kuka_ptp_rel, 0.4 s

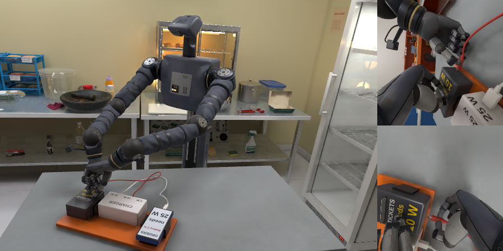R joints 56 5 -53 44 59 -64 122, 690 15 35, 21 86 -47, 8 -50 -87, 4, tips 17 29 108, 20 50 109, 6 45 62, -10 42 56, -22 42 51. L joints 60 5 -42 38 71 -49 -95, 761 46 84, 59 0 -81, -1 100 -1, 7, tips 14 -31 124, 15 -62 125, 6 -44 74, -10 -40 66, -21 -39 60. Torso joints 771. Base. Camera 1288 721 666, -82 -46 -35, -51 86 6

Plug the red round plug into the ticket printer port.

R: PTP_REL {A1 0.16, A2 -0.19, A3 0.11, A4 -0.70, A5 0.12, A6 0.15, A7 -0.48}
R: GRIP(0.0)
L: PTP_REL {A1 -0.01, A2 0.02, A3 -0.01, A4 0.06, A5 -0.01, A6 -0.01, A7 0.04}
L: GRIP(7.9)
